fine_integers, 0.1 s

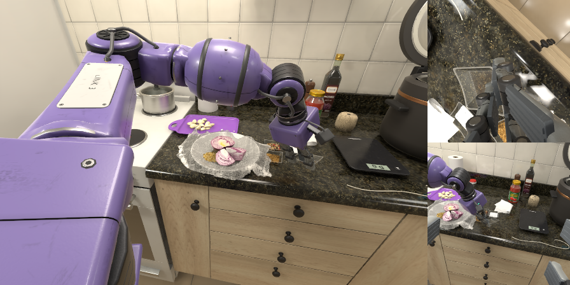R 413 -69 391, 57 77 -29, 78 -62 -10, 128. L 618 289 81, 45 -9 -89, -89 -16 -43, 2. Camera 169 74 412, 47 70 -54, 83 -56 0
41261,-6899,39080,-19579,-8564,-13720,12794,61755,28950,8118,-21534,18686,-6007,185

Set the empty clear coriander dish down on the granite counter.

41264,-6892,39081,-19569,-8566,-13719,12796,62253,28361,5412,-20191,18766,-5252,0
